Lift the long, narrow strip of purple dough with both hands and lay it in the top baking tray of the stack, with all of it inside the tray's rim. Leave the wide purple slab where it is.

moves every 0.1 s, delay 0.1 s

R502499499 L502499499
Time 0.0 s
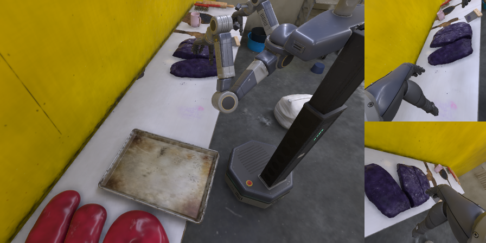C548 R581640559500600500456500590096t515488623i521606624m504606625r487607622l472604602e627643493 L528636478500600500544500410096t515512623i521394624m504394625r487393622l472396602e544646409

Lt500501499i500498499
Lt500508497i500491496m500495498r500498499
L501499500t499515492i500484491m500490494r500492495l499495497
Lt500520487i500479485m500482487r500485490l499489492
Lt500517487i500483488m500482486r500483488l498482485
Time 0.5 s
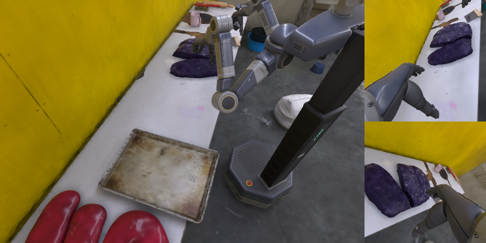C548 R581640558501600500456500590096t515488623i521606624m504606625r487607622l472604602e627643493 L528636478500600500544500410096t515520620i521388622m504389623r487390620l472395602e544646409

Li500490490m500487490
Lt500504495i500495494m500493494r500492494
Li500498497m500497498r500494495l500496495
Ll499496495
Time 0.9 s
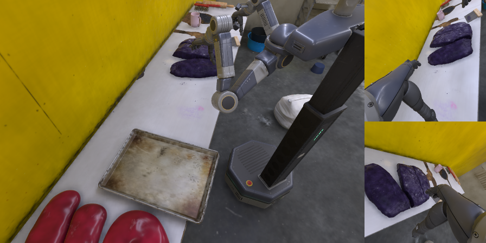C548 R581640558501600500456500590096t515488623i521606624m504606625r487607622l472604602e627643493 L528636478500600500544500410096t515536607i521371608m504371609r487373608l470379588e544646410

Rt500499499i500502499
Rt500492497i500509496m500505498r500503499
Rt498485492i500516491m500513492r500510495l499505497
Rt499480487i500521485m500518487r500516490l499511492
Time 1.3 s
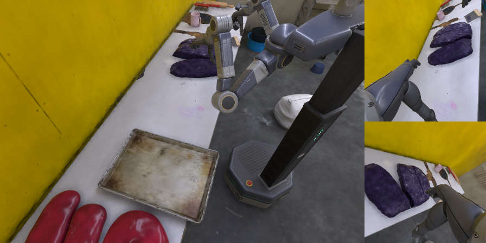C548 R581640558501600500456500590096t515486622i521606624m504607625r487607621l472604602e627643493 L528636478500600500544500410096t515536606i521370607m504369608r487369604l469376584e544646410

Rt500484487i500515488m500518486r500516488l498518484
Rt500491492i500510490l499513488
Rt501496495i500506494m500506495r500508493
Rr500506495l499504495
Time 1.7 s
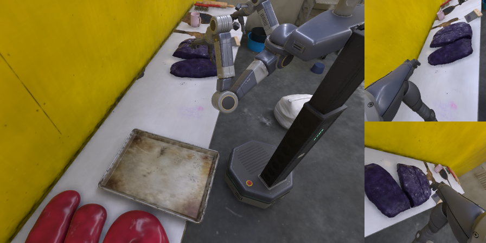C548 R581640558501600500456500590096t514465608i521627610m504628610r487625609l470621589e627643493 L528636478500600500544500410096t515536606i521370607m504369608r487369604l469375584e544646410

hold
Re502504507
Re505509517
Re506510522
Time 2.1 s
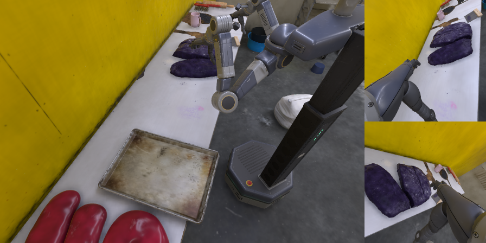C548 R581640558501600500456500590096t515464606i521630607m504630608r487631605l469624585e627644494 L528636478500600500544500410096t515536606i521370607m504369608r487369604l469375584e544646410

Re507510524
Re508508524
Re508506524 L502499499
Re508505522
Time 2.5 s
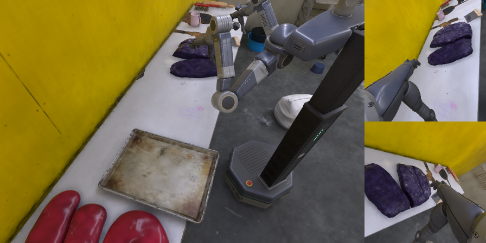C548 R581640559501600500456500590096t515464606i521630607m504630608r487631605l469624585e630648504 L528636478500600500544500410096t515536606i521370607m504369608r487369604l469375584e544646410

hold
hold
R501500499 L502500501
R501501499 L506506507502498499500e504504497
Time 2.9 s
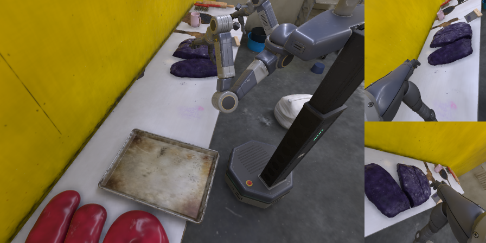C548 R581640559501600500456500590096t515464606i521630607m504630608r487631605l469624585e632649510 L528636478500600500544500410096t515536606i521370607m504369608r487369604l469375584e544646409

R501502500500501500500 L511513514505497498500e509509495
R501503500500502501500 L517522523508495497500
R501504500 L522529530509493496500e517537516
R500505501500502501500 L523531533510492495500e522543522
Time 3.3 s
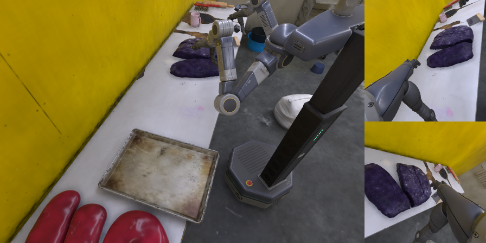C548 R581641558500600500457500590096t515464606i521630607m504630608r487631605l469624585e633650509 L532642485503600507548504413096t515536606i521370607m504369608r487369604l469375584e548651409

R499506501 L523531534511492495500e529543521
R499509500500503501500 L523532533511492495500e537541520
R499511499500504501500 L524531532510492495500e545540521
R499513499500504501500 L523531531510492495500e554538523
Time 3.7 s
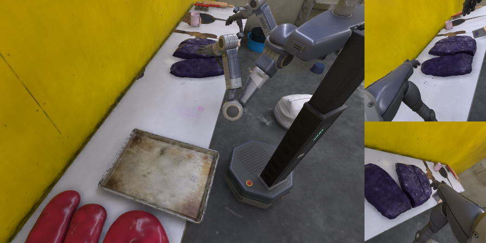C548 R580644559499600500460500592096t515464606i521630607m504630608r487631605l469624585e634652508 L542657501510597523559513421096t515536606i521370607m504369608r487369604l469375584e561670418

R498514500500505502500 L522530530510493496500e563535526
R498512500500504501500 L517521523507495497500e554525524
R499507500500502501500 L511512514505497498500e539513519
R499505500500502501500 L507510510503498499500e534509517
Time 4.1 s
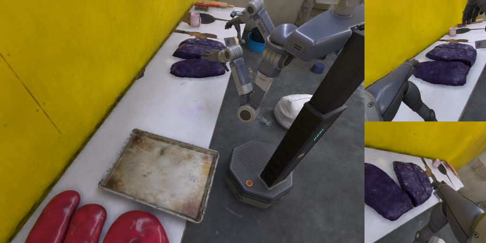C548 R578650559497600500467499594096t515464606i521630607m504630608r487631605l469624585e635655507 L551669514513592537568519429096t515536606i521370607m504369608r487369604l469375584e585684429

R500506499500502501500 L506510508503498499500e544508530
R500506500500502500500 L507509509503498499500e560505549
R501505501500502500500 L508507510503498499500e562497556
R500506501500503501500 L506509511502499499500e544492540
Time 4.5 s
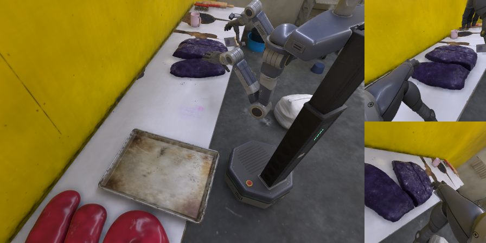C548 R577653559497600500469499595096t515464606i521630607m504630608r487631605l469624585e636656506 L553673519514589542571521433096t515536606i521370607m504369608r487369604l469375584e606688443

R499510500500504502500 L498511512501502500500e506498510
R497512499501504501500 L491511511500505500500e481504492
R496513499501504501500 L488512509499505500500e485502505
R497512499500504501500 L486509508498506501500e497496533
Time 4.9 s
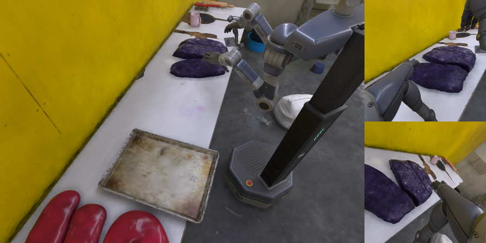C548 R577657560495600500475499597096t515464606i521630607m504630608r487631605l469624585e637658505 L553677524516589543569522431096t515536606i521370607m504369608r487369604l469375584e613687451

R499511501499504501500 L485503508497507502500e499491549
R500510502500503502500 L484501508497507503500e494489548
R499512500500504502500 L481503509497508503500
R497516499500506501500 L471504515495510505500
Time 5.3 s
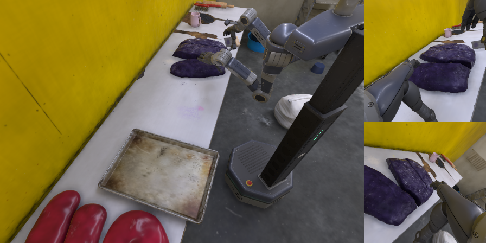C548 R575663560493600500480498598096t515464606i521630607m504630608r487631605l469624585e638660504 L546681528518591538561520423096t515536606i521370607m504369608r487369604l469375584e611684469

R495521500500507502500 L461504521493512507500
R494524501500508502500 L457505526492512508500
R495525501500508502500 L457505528491512508500
R496524501500508503500 L457505528491512509500e461473526
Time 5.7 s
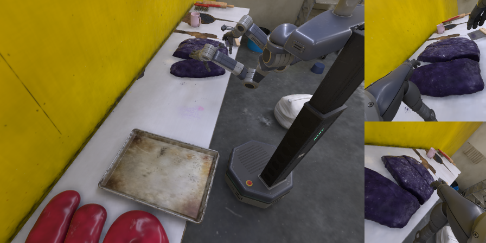C548 R572672561491600501491498600096t515464606i521630607m504630608r487631605l469624585e640662503 L530683537516595525544516412096t515536606i521370607m504369608r487369604l469375584e597675488

R496523501500508503500 L458505528491512509500e461472521
R496521500500507502500 L459505529492512509500e460471516
R497518500500506502500 L460505527492511509500
R497514500500505502500 L468504522494508507500
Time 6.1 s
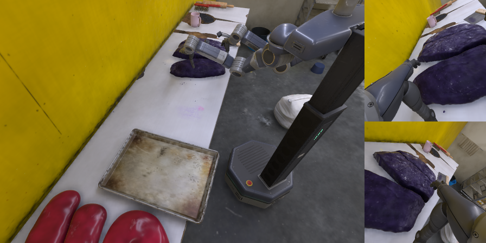C548 R570682561488599502503498600096t515464606i521630607m504630608r487631605l469624585e641664502 L510686549507599509524507403096t515536606i521370607m504369608r487369604l469375584e578662497

R499511500500504501500 L479503515496505505500
R500505499 L492501507498503503500
L500500502
hold
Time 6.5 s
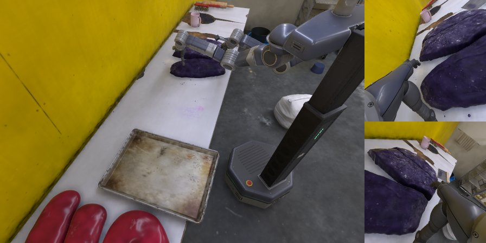C548 R568688561486599503509498600096t515464606i521630607m504630608r487631605l469624585e641664501 L499687556500600500514500401096t515536606i521370607m504369608r487369604l469375584e568654499

hold
hold
hold
R502499500 L503499500
R503498500 L504498500
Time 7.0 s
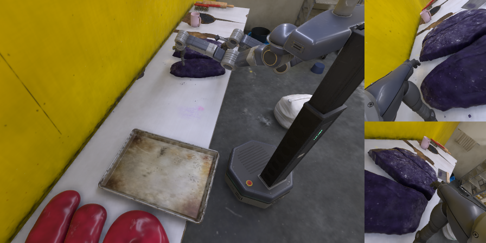C548 R568687561486599503508498600096t515464606i521630607m504630608r487631605l469624585e641664502 L499688556500600501514501401096t515536606i521370607m504369608r487369604l469375584e568654499

hold
hold
hold
hold
L501498499
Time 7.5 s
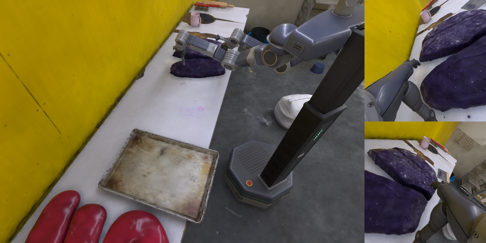C548 R568687562486599503508498600096t515464606i521630607m504630608r487631605l469624585e641664502 L500687556500600501514501401096t515536606i521370607m504369608r487369604l469375584e568654499

L499495500501500501500
L496491501502499502500e495499497
L494488502502499503500e492500494
L493486503502499504500e490501492
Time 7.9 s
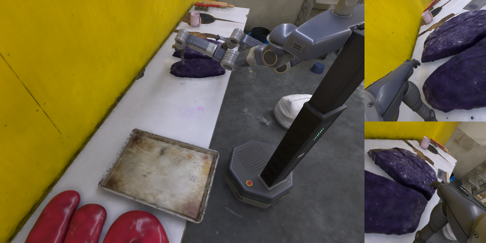C548 R568687562486599503508498600096t515464606i521630607m504630608r487631605l469624585e641664502 L498685557498600503515503401096t515536606i521370607m504369608r487369604l469375584e567654499

L493483504503499504500e488501491
L493482504503500504500e486500490
L493482505503500504500e485499489
L494483505503500504500e484499487
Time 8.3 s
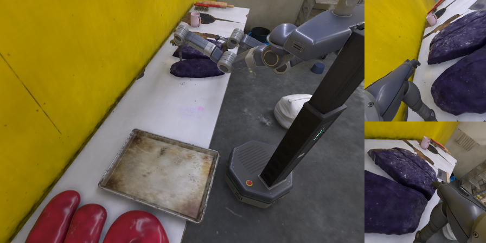C548 R568687561486599503508498600096t515464606i521630607m504630608r487631605l469624585e641664502 L494678559492599507515508401096t515536606i521370607m504369608r487369604l469375584e563655495

L496484505503500504500e484500485
L499487504502501503500e483499484
L501492504e483498483
L503496503501501501500e484499482
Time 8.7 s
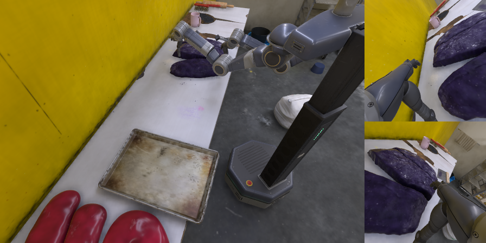C548 R568687561486599503508498600096t515464606i521630607m504630608r487631605l469624585e641664502 L492672561487599510514512402096t515536606i521370607m504369608r487369604l469375584e556655488

L505500501501501500500e485499481
L506505499500501498500e485498481
L507509498499501497500e486498481
L508512496498501497500e487497482
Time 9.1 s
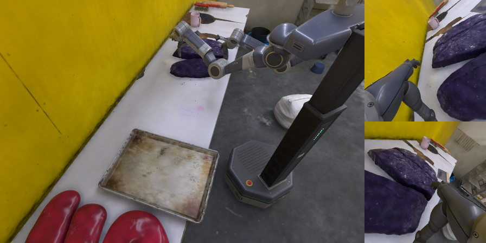C548 R568687561486599503508498600096t515464606i521630607m504630608r487631605l469624585e641664502 L493674562488599510513511401096t515536606i521370607m504369608r487369604l469375584e549655480

L509514494497500497500e489497483
L509516493497500496500e491497484
L508517493498500496500e492498486
L507515493498499496500e493497488
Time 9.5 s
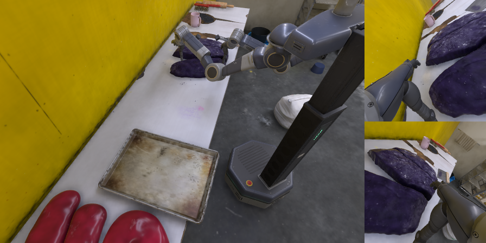C548 R568687561486599503508498600096t515464606i521630607m504630608r487631605l469624585e641664502 L497681559494600505513506401096t515536606i521370607m504369608r487369604l469375584e544654472

L507513493497499496500e494497491
L505511493498500497500e495497493
L504508494499500498500e497498495
L503503496499499499500e498498498
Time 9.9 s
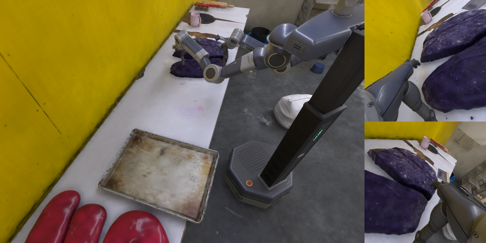C548 R568687561486599503508498600096t515464606i521630607m504630608r487631605l469624585e641664502 L499687556499600502514502401096t515536606i521370607m504369608r487369604l469375584e541653466

hold
L502499499500500500500
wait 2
L501499500
hold
R501503501 L501502501
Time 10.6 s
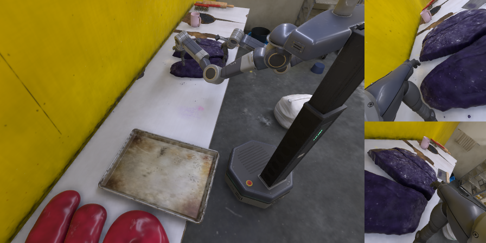C548 R568687561486599503508498600096t515464606i521630607m504630608r487631605l469624585e641664502 L499688556500600501515501401096t515536606i521370607m504369608r487369604l469375584e541653465

R499511504 L500510504
R498519507 L499519506
R498524508 L498524507
R499527506 L499526505
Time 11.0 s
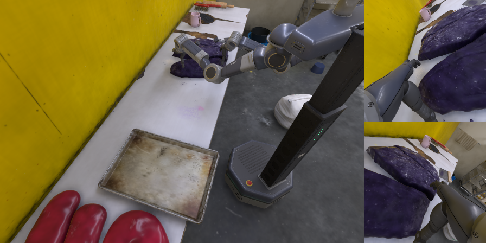C548 R567693564486599503508498600096t515464606i521630607m504630608r487631605l469624585e642664502 L498694558500600501515501401096t515536606i521370607m504369608r487369604l469375584e542654467

R501527502 L501526502
R502525500 L501525500
R502523499 L501523499
R501520499 L502520499
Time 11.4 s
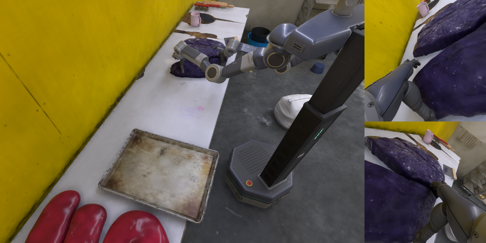C548 R567705565486599503508498600096t515464606i521630607m504630608r487631605l469624585e644666503 L498706559500600501515501401096t515536606i521370607m504369608r487369604l469375584e544656470

R501518500 L502517499
R502515500 L501514500
R502512499 L501511500
R502510499 L502508499
